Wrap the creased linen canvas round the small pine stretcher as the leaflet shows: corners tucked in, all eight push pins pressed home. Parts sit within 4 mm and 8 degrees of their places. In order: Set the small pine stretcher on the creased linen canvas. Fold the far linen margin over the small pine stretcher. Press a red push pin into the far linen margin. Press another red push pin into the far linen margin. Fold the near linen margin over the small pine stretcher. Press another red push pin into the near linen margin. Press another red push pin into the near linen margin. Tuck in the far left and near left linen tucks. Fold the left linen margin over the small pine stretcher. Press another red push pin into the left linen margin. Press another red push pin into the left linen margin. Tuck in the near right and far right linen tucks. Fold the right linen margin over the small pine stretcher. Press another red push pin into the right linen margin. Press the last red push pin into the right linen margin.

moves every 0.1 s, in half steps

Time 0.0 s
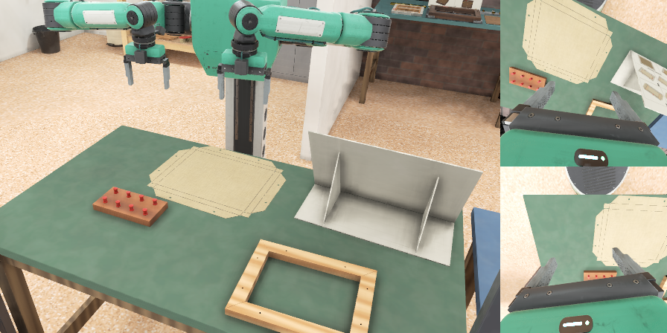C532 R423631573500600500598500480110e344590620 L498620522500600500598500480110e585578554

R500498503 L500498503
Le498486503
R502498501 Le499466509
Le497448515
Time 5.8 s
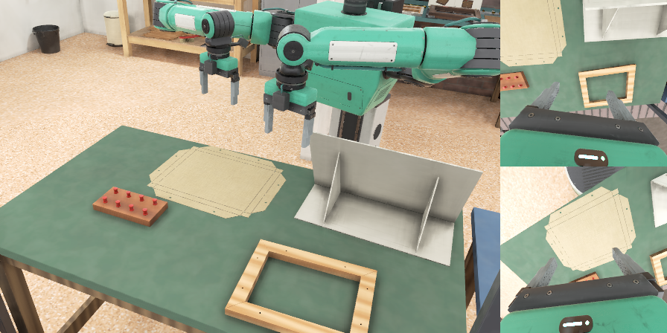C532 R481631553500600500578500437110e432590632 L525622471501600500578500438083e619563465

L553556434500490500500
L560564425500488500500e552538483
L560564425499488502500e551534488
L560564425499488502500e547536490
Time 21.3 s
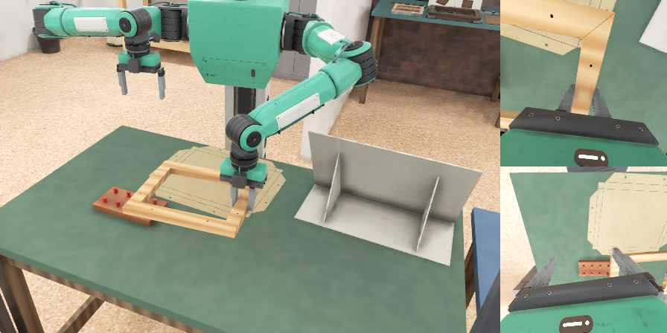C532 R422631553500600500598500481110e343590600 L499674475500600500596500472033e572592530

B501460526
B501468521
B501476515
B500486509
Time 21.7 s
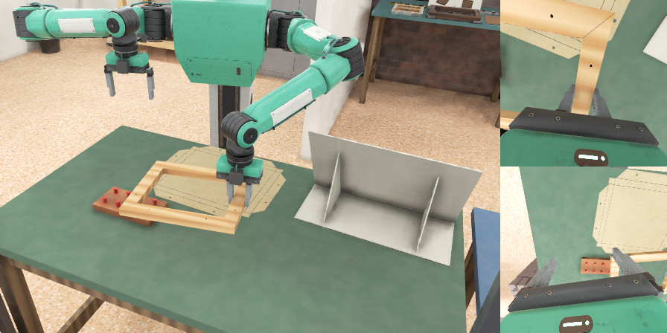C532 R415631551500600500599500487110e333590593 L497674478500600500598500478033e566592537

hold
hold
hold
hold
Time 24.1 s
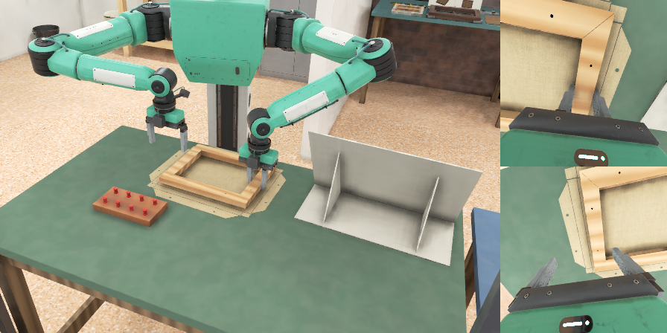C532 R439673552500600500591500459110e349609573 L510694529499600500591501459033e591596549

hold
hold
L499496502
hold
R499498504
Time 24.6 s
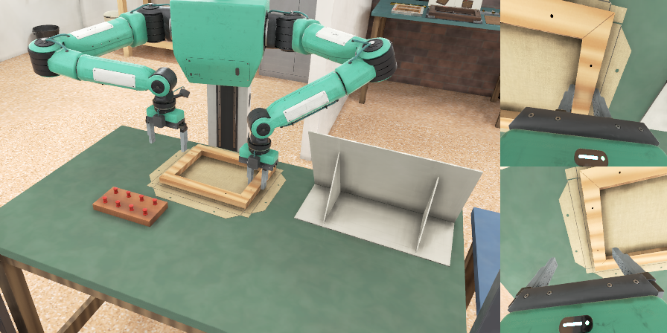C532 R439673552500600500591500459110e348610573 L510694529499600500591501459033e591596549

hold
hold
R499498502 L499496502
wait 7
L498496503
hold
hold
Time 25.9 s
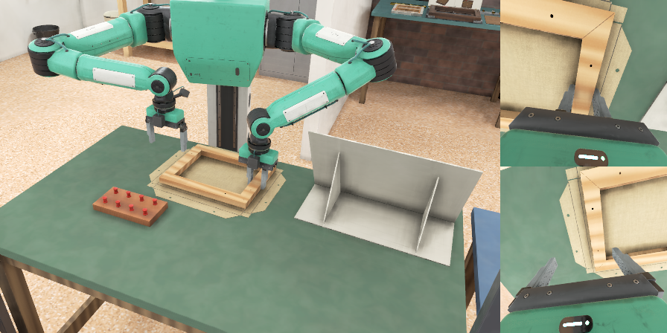C532 R439673552500600500591500459110e348610573 L510694529499600500591501459033e591596549

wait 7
L496498502
L493500500
L491500499502500501500
L493498500
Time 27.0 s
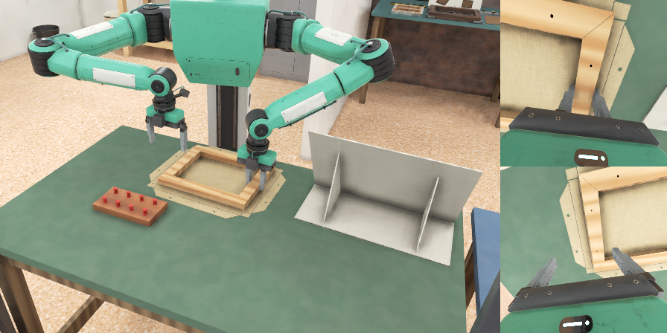C532 R439673552500600500591500459110e348610573 L509695528499600500591501459033e590596548

hold
L498496503
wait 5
L499498502
L499500502
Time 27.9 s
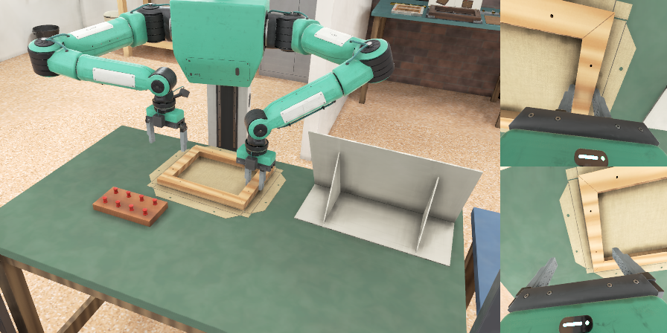C532 R439673552500600500591500459110e348610573 L508695528499600501591501459033e589596548

L500502503
L500504503500500500526
hold
hold
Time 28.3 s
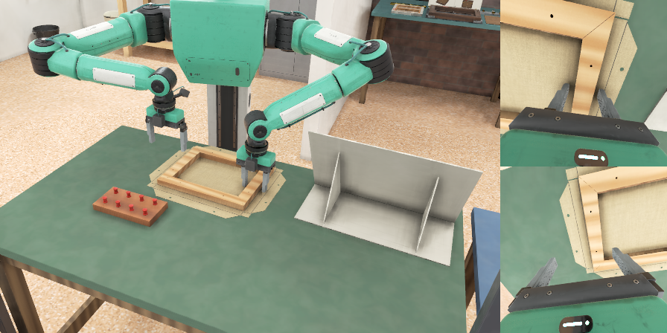C532 R439673552500600500591500459110e348610573 L508696528500600500591500459059e589597548

hold
L499496502
L499480502
L499460502500500500540
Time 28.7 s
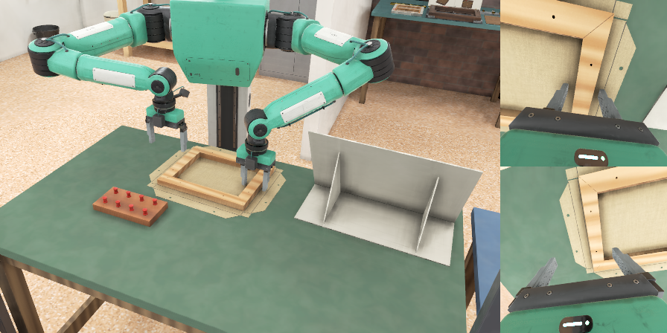C532 R439673552500600500591500459110e348610573 L508693528499600501591501459059e589596548

L495442496500496500540
L490436490500490500540
L487450488500478500521
L487472488500466500500
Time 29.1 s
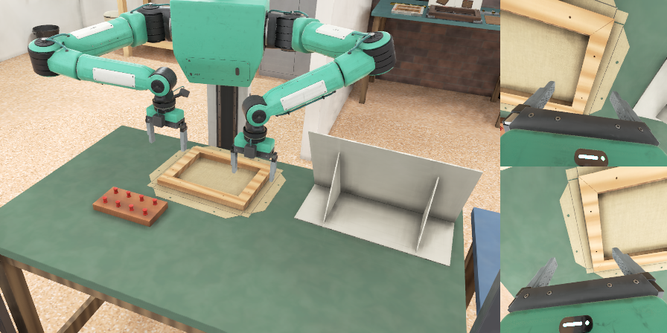C532 R439673552500600500591500459110e348610573 L507683526499600500594501466110e590591549

L488488486501460498500
R503498502 L487492483501460498500
R518496506 L483496483500460500500
R537494510 L481496481498460499500e473494486
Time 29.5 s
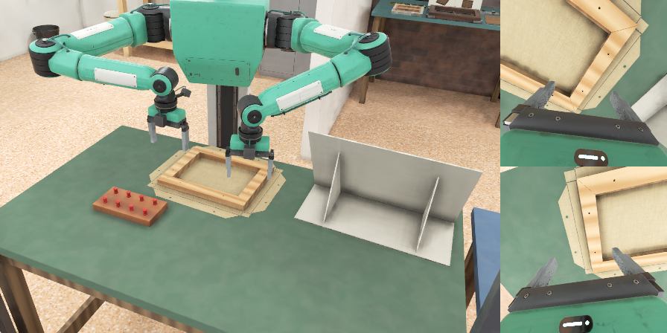C532 R441673553500600500591500459110e349610572 L503682522500600501600500498110e587591547

R570496516 L484496481500460500500
R599498520 L484496478500460500500
R616498525 L484498481500460500500
R618498524 L483496480500460500500
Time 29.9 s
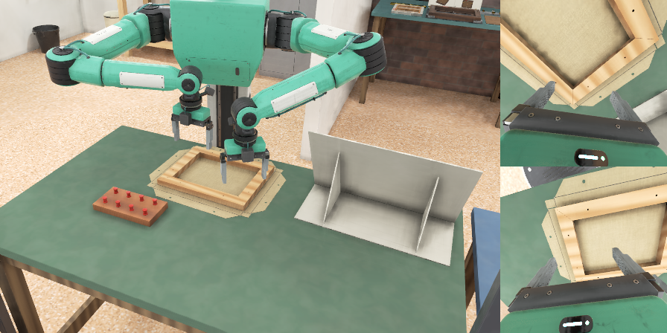C532 R458673556499600500591501459110e366612561 L500681518500600501597499524110e582590545

R616498525498500499500 L481496481500460500500
R617498526 L481496481501458498500
R613500525 L483496480500460497500
R604506524 L483496480498460499500
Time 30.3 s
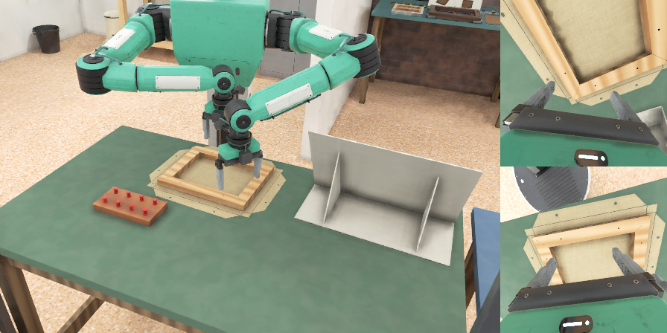C532 R485673561499600500591500459110e390614552 L496681513501600502584498554110e577591542

R573526519 L480496480500460500500
R543542512 L478496479500460500500e469500488
R512542504 L476496478500460500500
R500532503 L476496475498460499500
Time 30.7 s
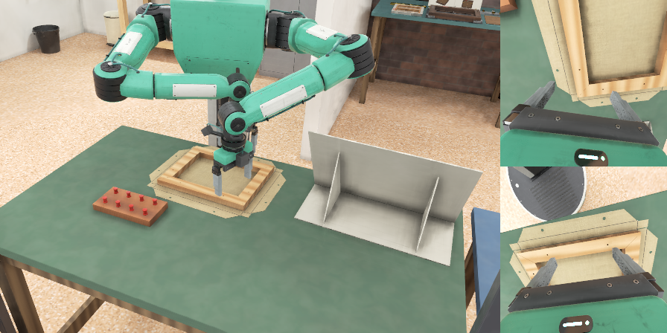C532 R493681563500600500591500459110e402619551 L492681508501600502565498576110e572591540

R496516502 L481500479500460500500
L485502484500462500500
L490506490500470500500
L494508495498480499500
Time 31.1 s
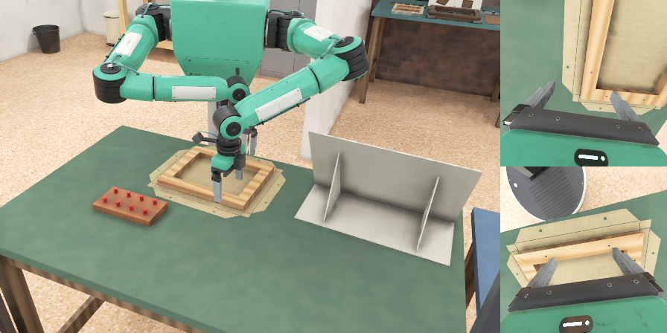C532 R493682563500600500591500459110e401620551 L489682504501600503544497590110e568592539

L496516499500490500500
L497520500500496500500
L499514502
hold
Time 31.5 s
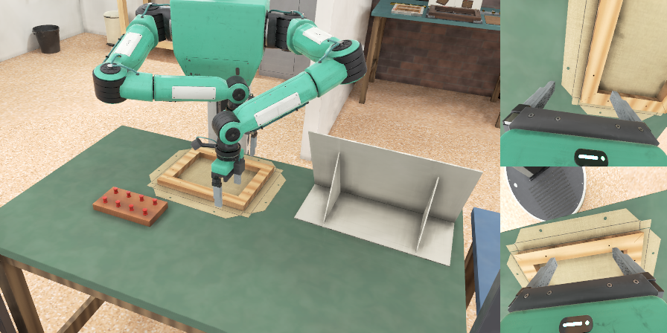C532 R493682563500600500591500459110e401620551 L489685504501600503541497591110e567594538

hold
hold
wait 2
R499512502 L499526502
R498526503 L499550502498500499500
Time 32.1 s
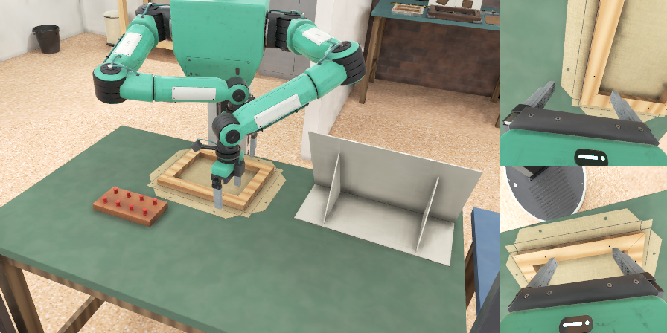C532 R493684563500600500591500459110e401620551 L489689504501600503541497591110e567595538

R498532503 L500552503
R499530502 L499538502
R499528502 L499524502e488512496
R498526503 L499516504
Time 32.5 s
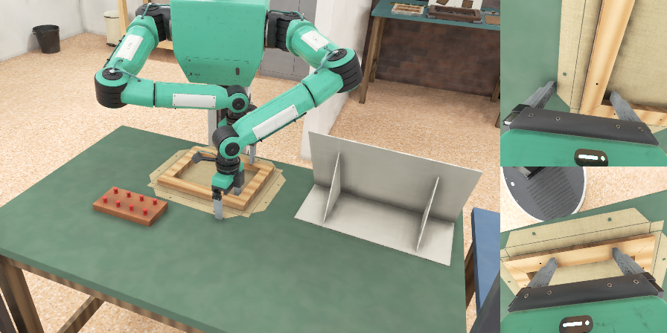C532 R493690563500600500591500459110e401624552 L489696504501600502541497591110e565600537

R498514503 L499506502
R498512503
L500504503501502498500
hold
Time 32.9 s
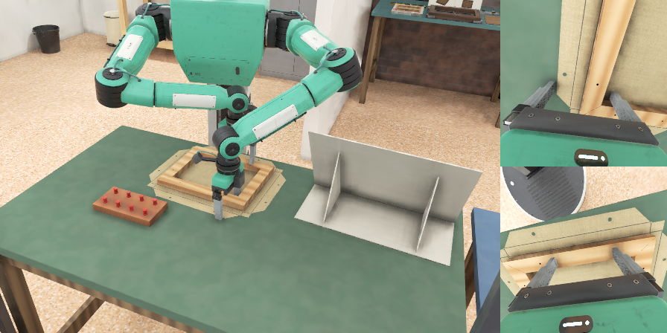C532 R493690563500600499591500459110e401624552 L489697504501600501541498591110e565600537

L499504504
L501502508
L504502515
R498512503500500500500 L504494515
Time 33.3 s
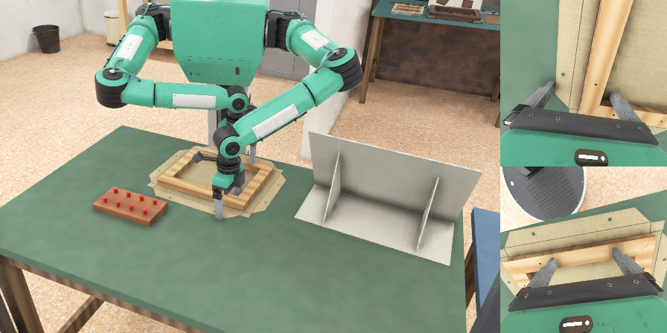C532 R493690563500600500591500459110e402624552 L489697505501600501541499591110e565600537

L503486510
L499488502
L495496496
L495506494
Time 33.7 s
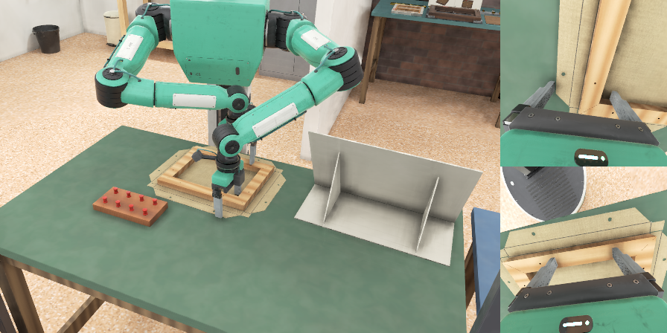C532 R493690563500600499591500459110e402624552 L489695505501600502542497591110e565599537

L497512498
L501510506
L505504514
L505498514
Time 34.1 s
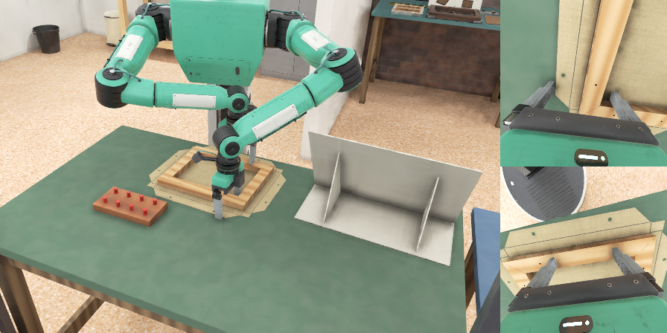C532 R493690563500600499591500459110e402624552 L489697505501600501542498591110e565600537

L505492511
L502488507
L501484508
L503482510
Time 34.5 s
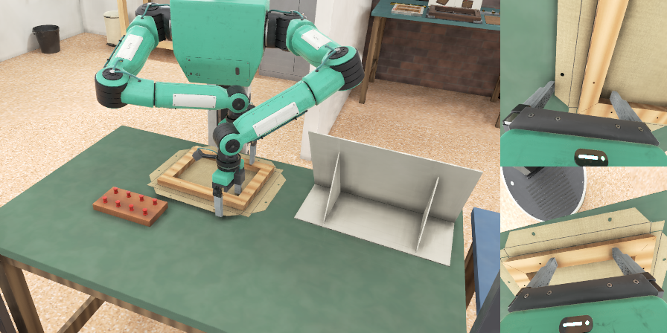C532 R493690563500600500591500459110e402624552 L489695505501600502542498591110e566599538

L505480511
L503480512
L505480514
L505480516
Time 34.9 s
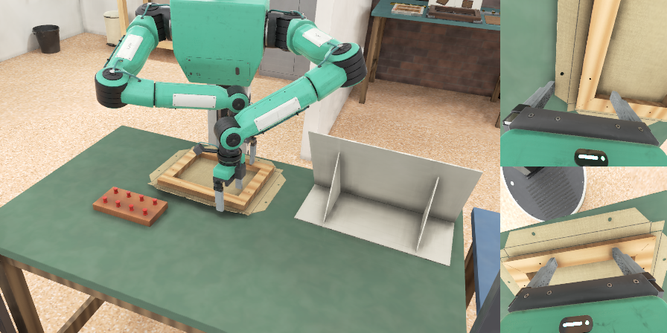C532 R493690563500600500591500459110e402624552 L490690507501600502542498591110e568596538

L507480518
L507482520
L508484523
L510486527
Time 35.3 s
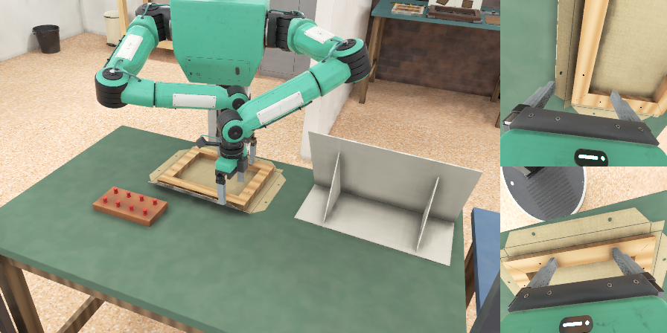C532 R493690563500600500591500459110e402624552 L491687510501600501542498591110e570594539

L512490528
L512494528e509492504
L512496528e509494504
L512498528e515496506
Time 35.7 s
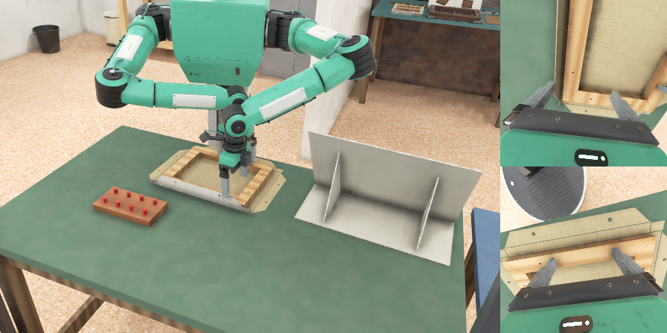C532 R493690563500600500591500459110e402624552 L494685515501600502542498591110e574592541

L513502529e515498506
L512508528
L510510527
L510516524
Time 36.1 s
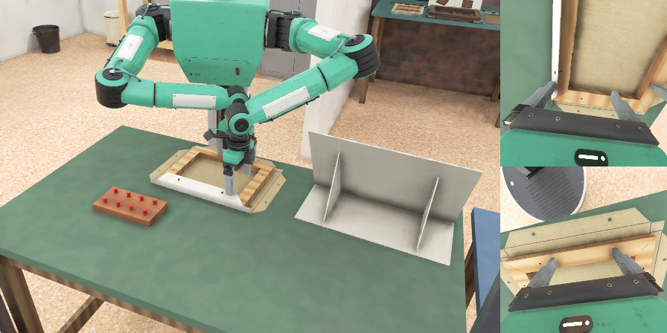C532 R493690563500600500591500459110e402624552 L496687520501600502542498591110e577592542

L507518520
L505520514
L503518510
L502516507
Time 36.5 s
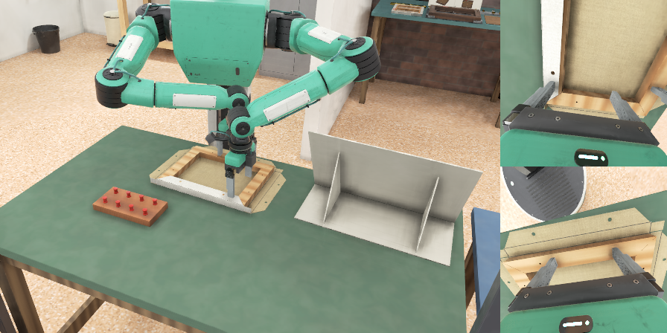C532 R493690563500600500591500459110e402624552 L497690522501600502542498591110e577593542

L501512506
hold
hold
R497496500
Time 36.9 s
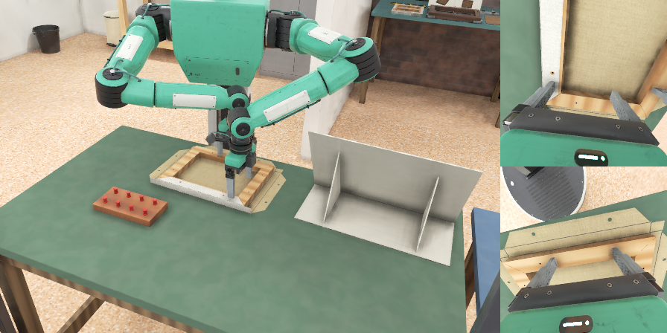C532 R493690563500600500591500459110e402624552 L497691522501600501542499591110e578594542

R496474502 L502506504
R491442506
R479422512
R448434524500496500500
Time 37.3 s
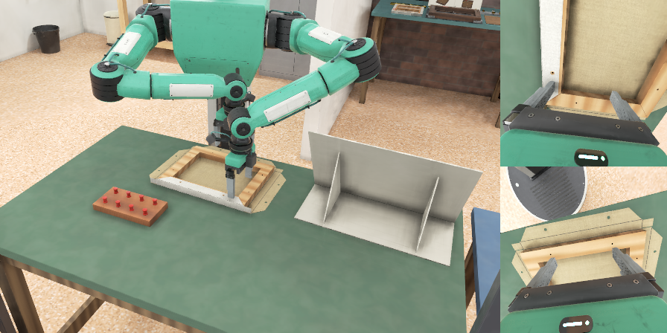C532 R490679565500600499591500459110e399619551 L497691522500600501542499591110e578594542

R417460536500494500500
R399476533500492500500 L499506504
R394480519500492500460
R398474490502492501460
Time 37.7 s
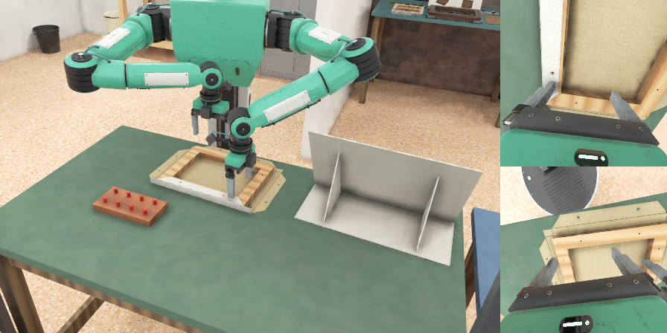C532 R470673570500600499593499465096e381614555 L497691522501600501542499591110e578594542

R403470459502492501460
R417466434502492501460
R424466420500492500462
R435472413500492500500e448470531
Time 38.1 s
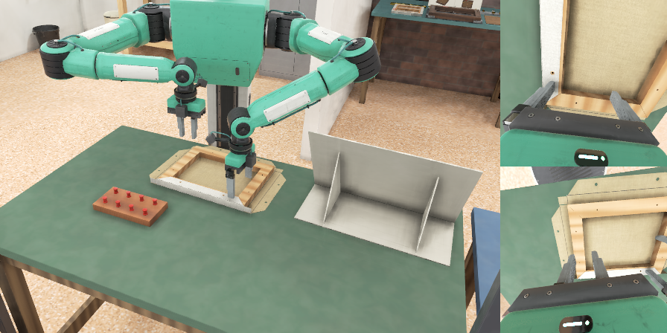C532 R455667558500600500595500469032e362608563 L497691523501600501542499591110e578594542

R441480405499492502500
R450492399499492502500
R458504398499492502500
R465514395500492500500
